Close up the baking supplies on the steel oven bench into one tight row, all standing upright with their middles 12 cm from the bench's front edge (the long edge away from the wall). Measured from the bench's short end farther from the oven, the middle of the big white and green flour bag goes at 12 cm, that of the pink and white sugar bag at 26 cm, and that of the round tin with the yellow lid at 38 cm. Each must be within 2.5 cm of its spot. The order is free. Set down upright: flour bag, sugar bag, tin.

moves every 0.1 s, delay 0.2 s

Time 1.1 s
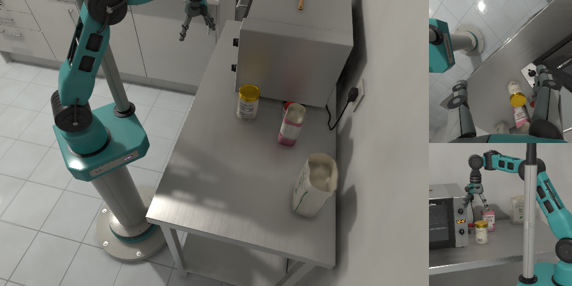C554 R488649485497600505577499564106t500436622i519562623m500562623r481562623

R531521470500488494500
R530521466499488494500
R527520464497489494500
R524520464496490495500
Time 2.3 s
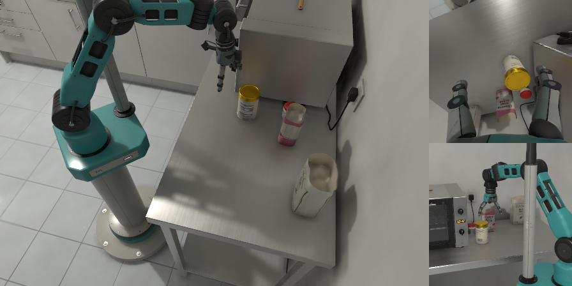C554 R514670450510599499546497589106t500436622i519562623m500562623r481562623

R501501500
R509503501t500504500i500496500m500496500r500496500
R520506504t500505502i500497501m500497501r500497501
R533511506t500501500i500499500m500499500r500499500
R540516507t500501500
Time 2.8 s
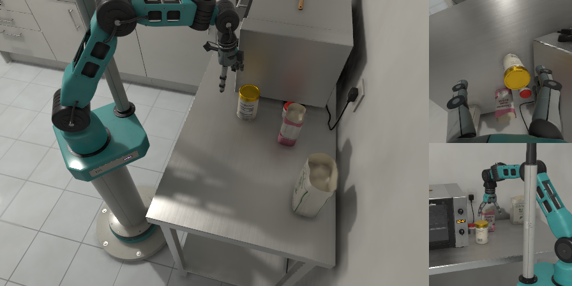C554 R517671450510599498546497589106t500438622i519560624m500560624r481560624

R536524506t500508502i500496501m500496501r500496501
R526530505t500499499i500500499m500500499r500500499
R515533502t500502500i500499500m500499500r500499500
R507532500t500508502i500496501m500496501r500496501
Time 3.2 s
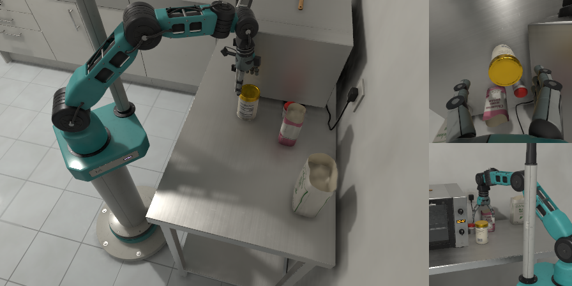C554 R532680453510600498546497589102t500442623i519558624m500558624r481558624

R503527500t500499500i500499500m500499500r500499500
R502522500t500497498i500501499m500501499r500501499
R501512500
R501504500
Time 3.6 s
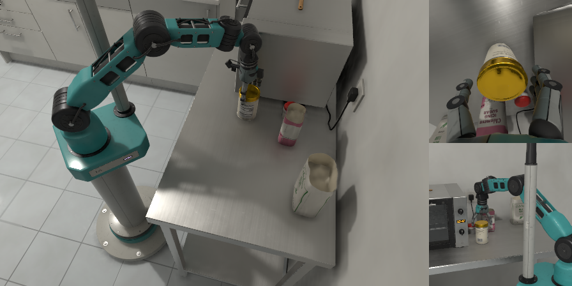C554 R535693453510600498546497589098t500444624i519557624m500557624r481557624

Rt500498499
hold
Rt500502500i500498500m500498500r500498500
R501501501t500506500i500494500m500494500r500494500
R501503502
Ri500495500m500495500r500495500
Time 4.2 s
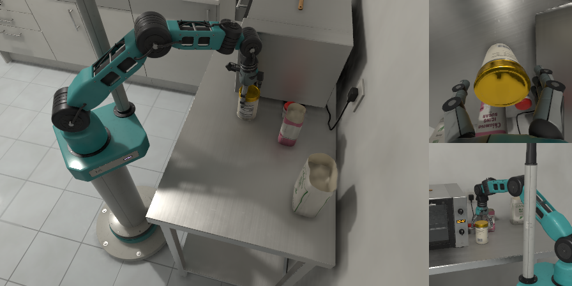C554 R536694453510599499546497589103t500441622i519558623m500558623r481558623

Rt500502500i500495500m500495500r500495500
Rt500502500i500495500m500495500r500495500
Rt500503500i500495500m500495500r500495500
Rt500503500i500495500m500495500r500495500
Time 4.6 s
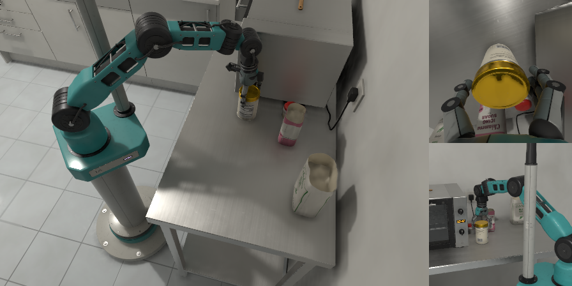C554 R536695454510599499546497589090t500446622i519550623m500550623r481550623

Rt500503500i500495500m500495500r500495500
Rt500504500i500495500m500499500r500495500
Rt500504500i500495500r500495500
Rt500504500i500495500r500494500
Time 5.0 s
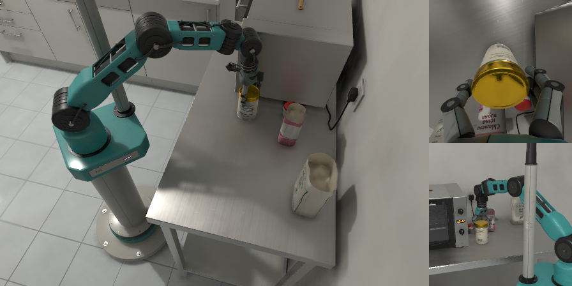C554 R536695454510599499546497589082t500449622i519545623m500546623r481545623

Rt500499500i500495500r500499500
Rt500501500i500499500m500498500
R500499500t500507500i500498500m500496500r500497500
R500494500t500512501i500496501m500494501r500494501
R500489500t500514501i500494501m500493501r500492501
R500486500i500493500
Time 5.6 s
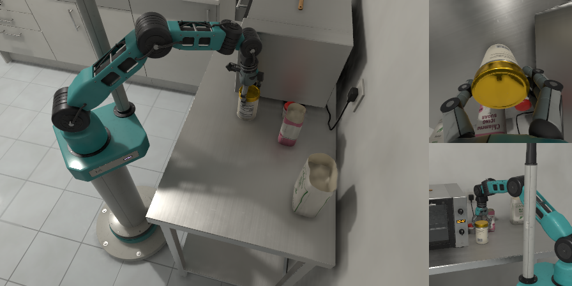C554 R536695454510599499546497589081t500451622i519541623m500547623r481543623

R500486501t500513501i500492500m500491501r500491500
R500490501t500513500
R500496500
hold
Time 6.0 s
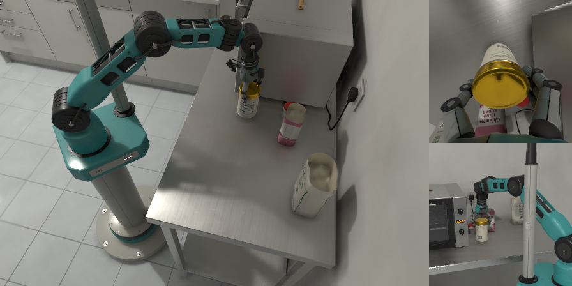C554 R536690454510599499546497589079t500453622i519540623m500546623r481543623

hold
R493499495500503500500
R485499489500508500500
R476498483500513499500
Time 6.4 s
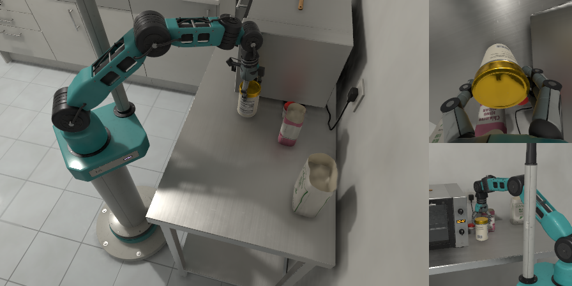C554 R536690454510599499546497589079t500453622i519540623m500546623r481542623

R469499478500516500500
R465498475500518500500
R464499474500519500500
R463498474500519500500
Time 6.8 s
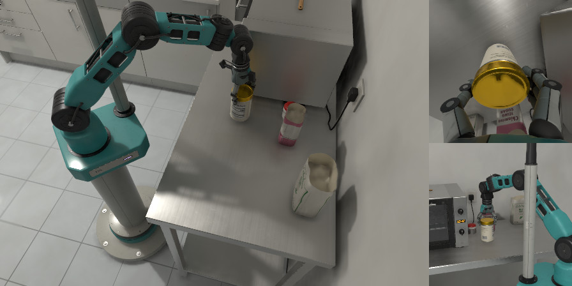C554 R526690447510599497560496580079t500453622i519540623m500546623r481542623

R463498474500519501500
R463499474500519501500
R465500475500518500500
R472505479500515500500
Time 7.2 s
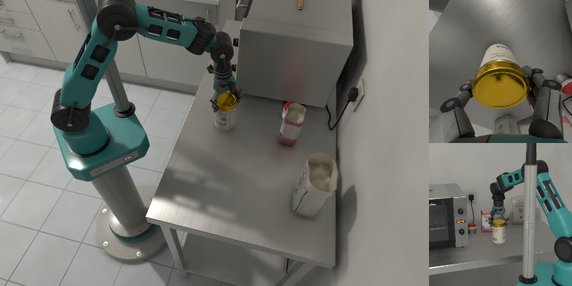C554 R511690436509599494580496559079t500453622i519540623m500546623r481542623

R480510486500510500500
R489513493500505501500
R496511498
R500507500
